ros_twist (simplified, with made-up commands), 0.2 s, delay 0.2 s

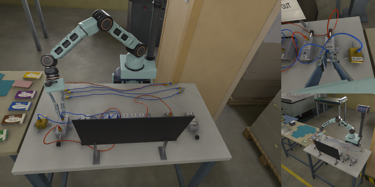R 502 -437 1010, 58 17 -79, 27 -96 -1, 11. Base. Camera 1202 -153 1809, -72 14 -68, 11 99 9

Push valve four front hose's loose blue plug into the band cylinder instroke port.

twist: {linear: {x: 0.001, y: 0.000, z: 0.026}, angular: {x: 0.00, y: 0.00, z: 0.00}}
gripper: {position: 0.000}
cmd_vel: {linear: {x: 0.000, y: 0.000}, angular: {z: 0.00}}
